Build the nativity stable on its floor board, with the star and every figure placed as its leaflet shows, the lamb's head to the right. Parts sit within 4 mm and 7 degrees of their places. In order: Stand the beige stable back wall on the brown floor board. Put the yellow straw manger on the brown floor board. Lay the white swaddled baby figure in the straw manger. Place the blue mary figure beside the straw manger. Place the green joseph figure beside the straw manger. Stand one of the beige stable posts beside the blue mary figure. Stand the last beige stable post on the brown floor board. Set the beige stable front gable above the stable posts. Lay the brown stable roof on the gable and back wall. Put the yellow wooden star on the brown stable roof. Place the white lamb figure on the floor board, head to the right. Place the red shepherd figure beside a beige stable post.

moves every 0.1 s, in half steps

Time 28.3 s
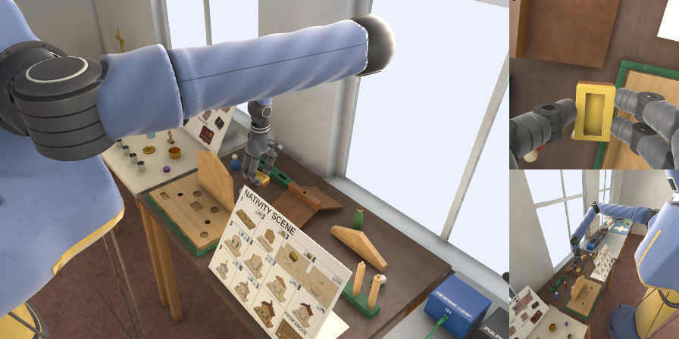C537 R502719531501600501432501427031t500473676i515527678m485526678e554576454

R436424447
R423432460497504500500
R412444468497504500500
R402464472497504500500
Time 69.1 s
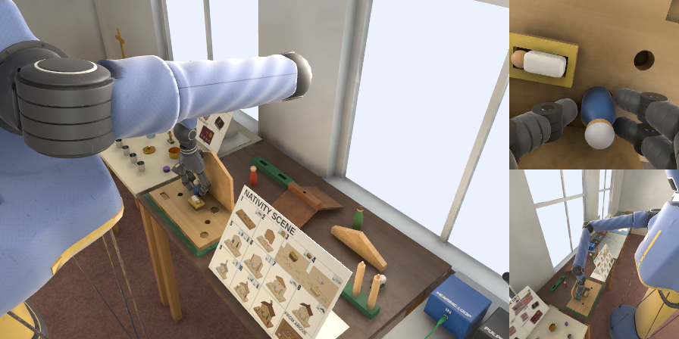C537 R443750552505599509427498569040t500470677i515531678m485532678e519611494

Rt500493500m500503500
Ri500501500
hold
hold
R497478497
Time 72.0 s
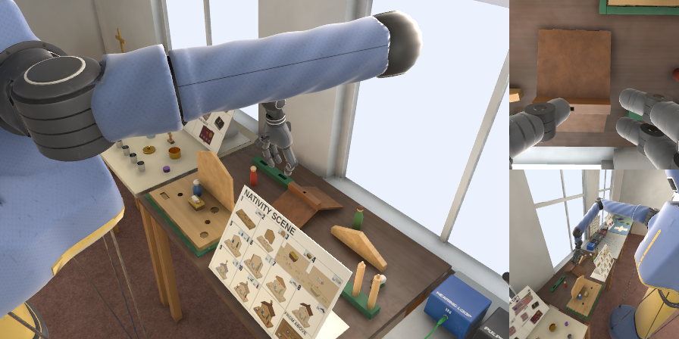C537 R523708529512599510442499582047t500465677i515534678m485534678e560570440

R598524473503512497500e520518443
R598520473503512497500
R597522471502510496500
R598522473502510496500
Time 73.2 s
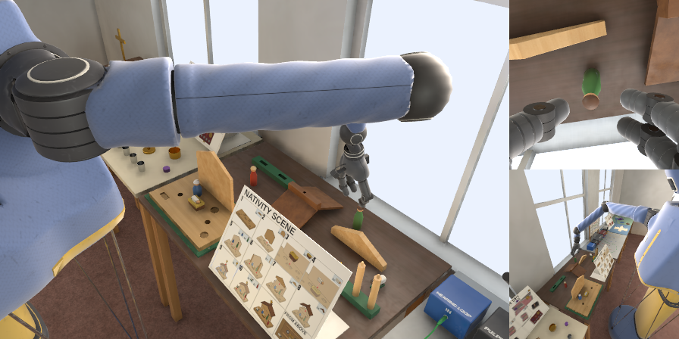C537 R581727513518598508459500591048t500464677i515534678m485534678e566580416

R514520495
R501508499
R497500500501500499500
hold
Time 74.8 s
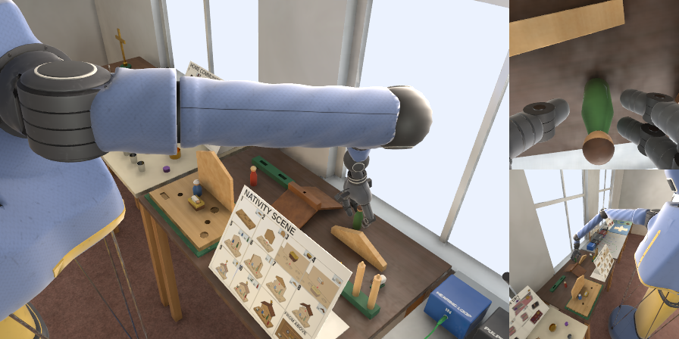C537 R587751514519598509459500591048t500464677i515534678m485534678e564598420

hold
hold
Rt500505500i500496500m500495500
Ri500495500
Rt500505500m500495500
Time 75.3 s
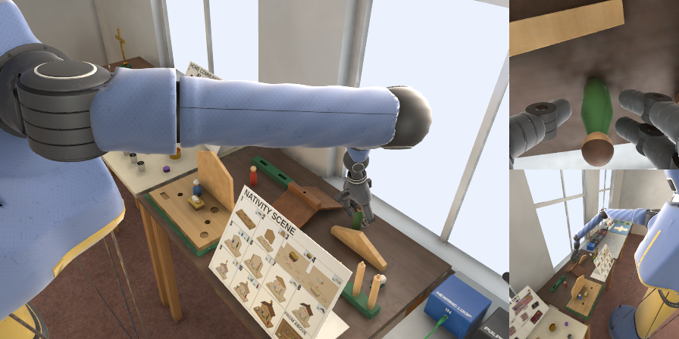C537 R587751514519598509459500591042t500468677i515532678m485531678e564598420

Rt500505500i500495500m500495500
Rt500505500i500495500m500495500
Rt500505500m500495500
Rt500505500i500495500m500495500
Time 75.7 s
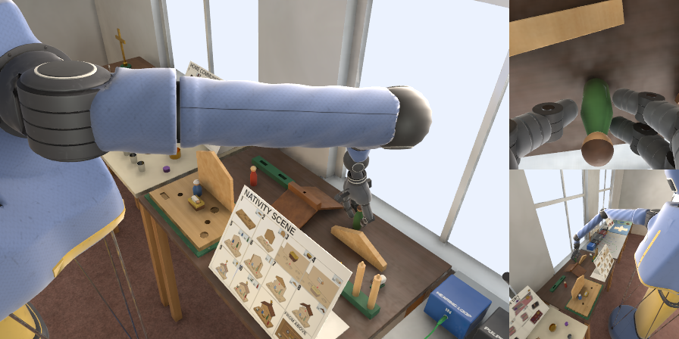C537 R587751514519598509459500591030t500473677i515526678m485526678e564598420

Rt500505500i500495500m500495500
Rt500505500m500495500
Rt500501500i500495500m500495500
Rt500503499i500498499m500498499
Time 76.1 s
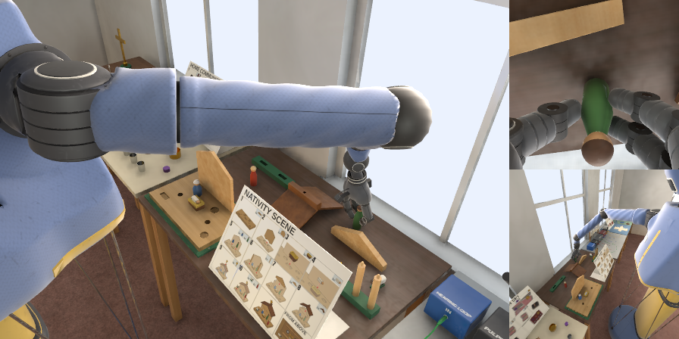C537 R587751514519598509459500591023t500477677i515523678m485522679e564598420

R497498500t500508497i500495498m500495498
Rt500514495i500492497m500492497
Rt500515495i500490497m500490497
R497494500t500514495
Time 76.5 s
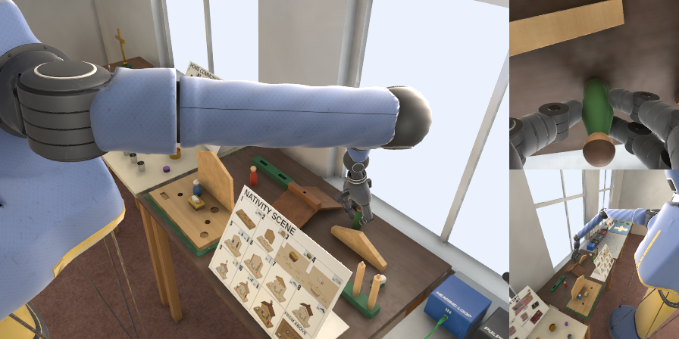C537 R587751514519598509459500591021t500479676i515522678m485521678e564598420

R497484500i500489497m500489496
R497472500
R496470498
R497476497
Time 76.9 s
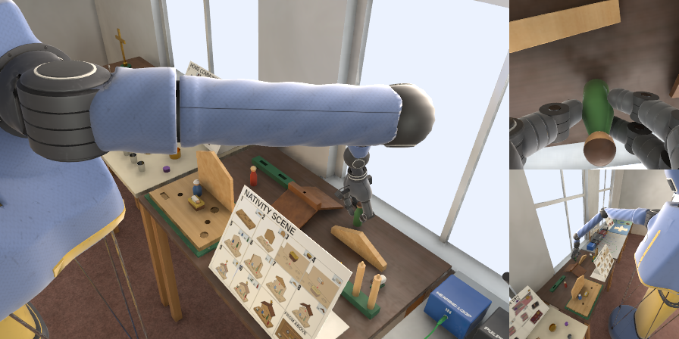C537 R587748514519598509459499591020t500479676i515522678m485521678e565596419

R499486499
R497492500
hold
hold
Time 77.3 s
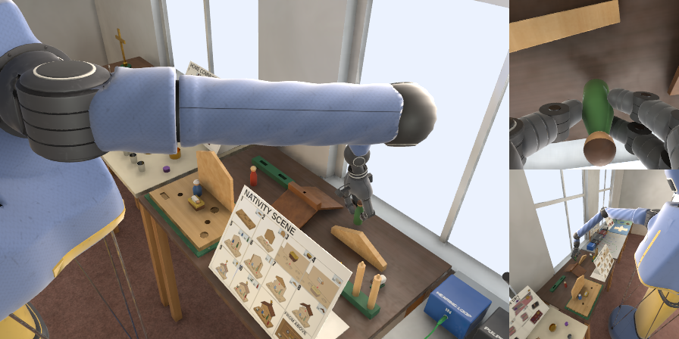C537 R587746514519598509459500591020t500479676i515522678m485521678e565595418

R492480497
R480460494
R462446492e505472487
R442440489
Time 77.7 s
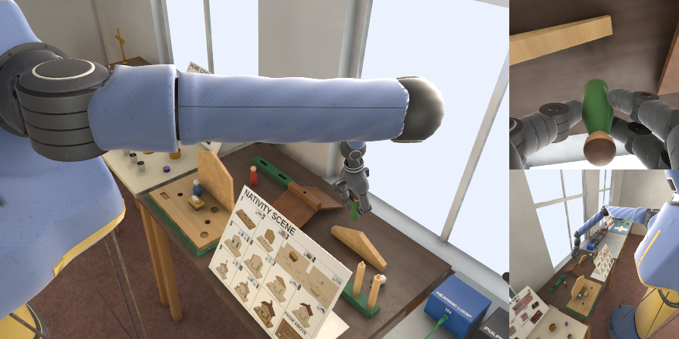C537 R583739513519598509459499591020t500479676i515522678m485521678e566591415

R422440491
R410442498
R404444503e500478508
R404444506e500474514
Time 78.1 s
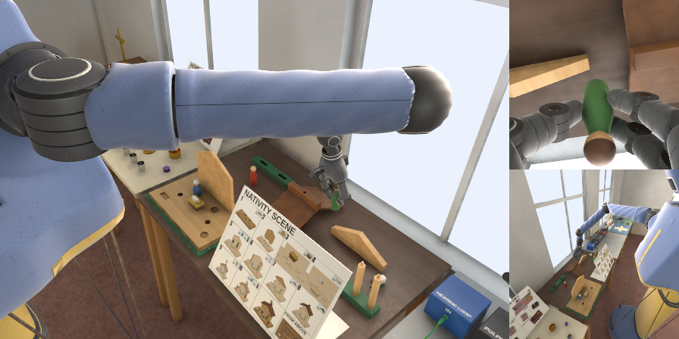C537 R563725512519598510459499591020t500479676i515522678m485521678e567585413

R401444506e500476517
R399444507e498478524
R399446507497500503500e499482528
R399448507
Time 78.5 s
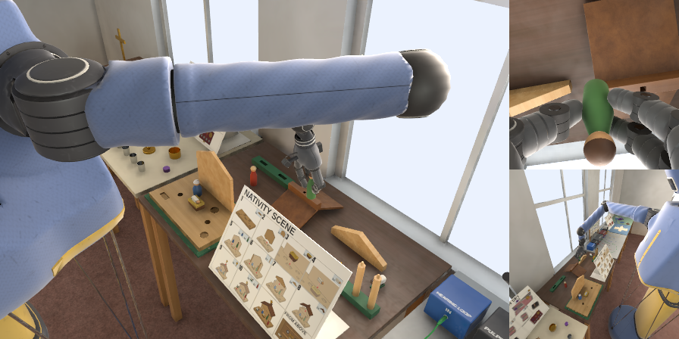C537 R542713513519598510459499591020t500479676i515522678m485521678e566579417

R398452506
R397454504499500501500
R394460502
R391466501
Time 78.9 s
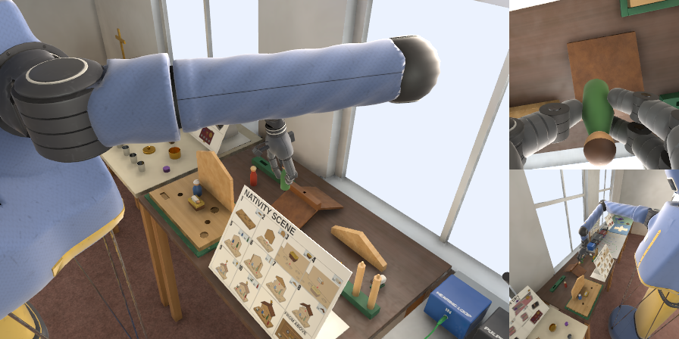C537 R520704514518598510459499591020t500479676i515522678m485521678e564576426

R390472500e481480567
R388478499499500501500e474460580
R388488496e470458584
R388500490e468488580
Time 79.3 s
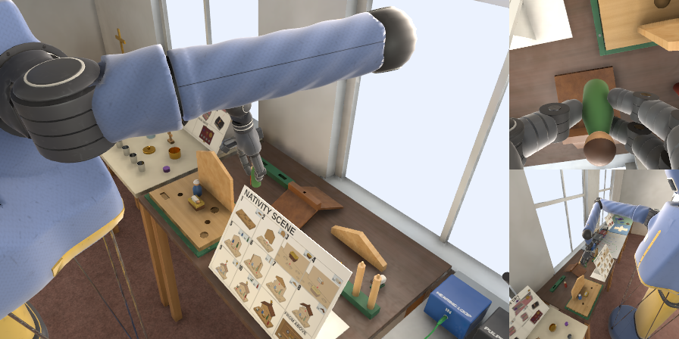C537 R496701513518598510459498591020t500479676i515522678m485521678e558570444

R391504490e467508578
R390520489e463522583
R395528497e457532585
R402538507499500501500e450536589
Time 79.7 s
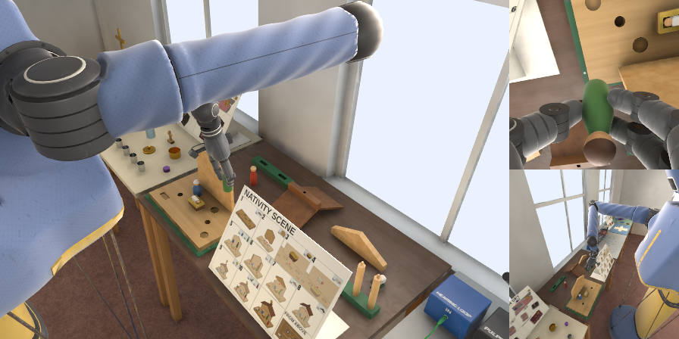C537 R474706511518598510459499591020t500479676i515522678m485521678e549573464

R417546521e448530582
R435552534e454534568
R458564543e465548547
R475574552501500501500e475562529
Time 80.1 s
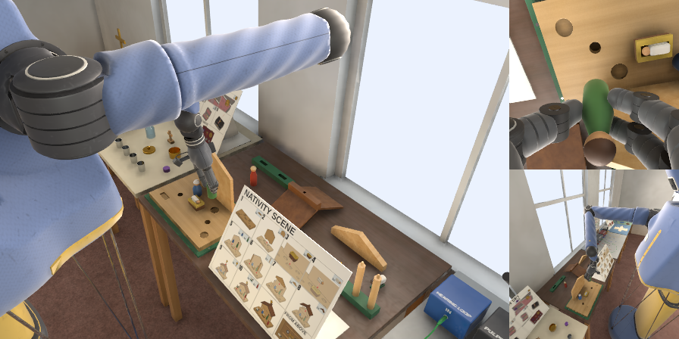C537 R461720519517598509459499591020t500479676i515522678m485521678e537581481

R489578552e484566515
R495580544e487564510
R499570531e491554503
R502558520e496548496
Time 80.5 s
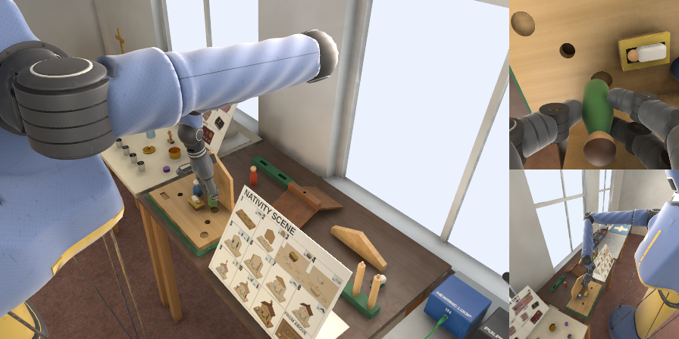C537 R460736528517598509459499591020t500479676i515522678m485521678e532594485

R503540511e503532492
R501528504e503524492
R501512501e506510492
hold
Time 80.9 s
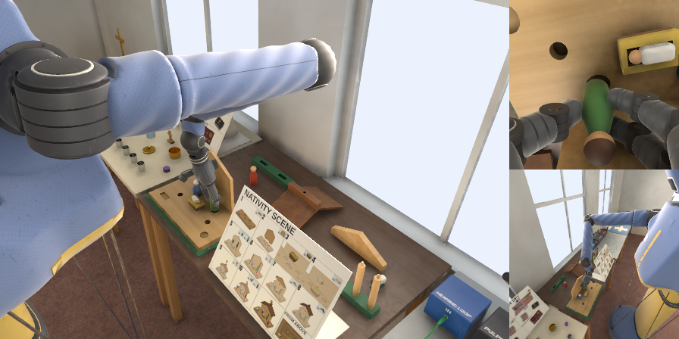C537 R461742529517598509459498591020t500479676i515522678m485521678e531599485

hold
hold
R496500501501500501500
R494504503
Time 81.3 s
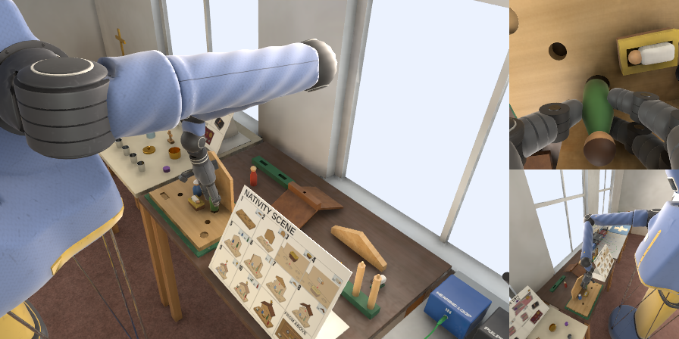C537 R461742529516598510459497591020t500479676i515522678m485521678e532599484

R496506501
R496506501
R497506503
R500506503
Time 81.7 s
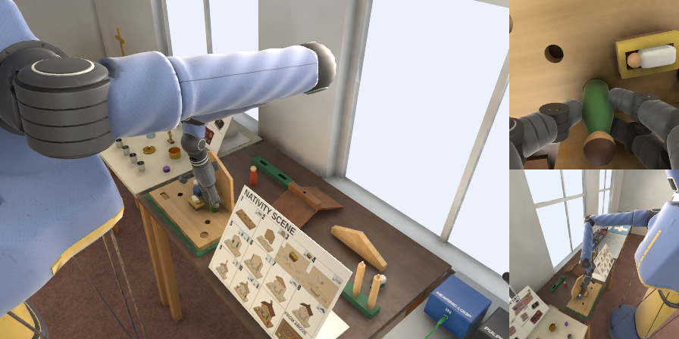C537 R461744530516598510459497591020t500479676i515522678m485521678e531601484

R501504501
R500504500
R497506500
R497506500
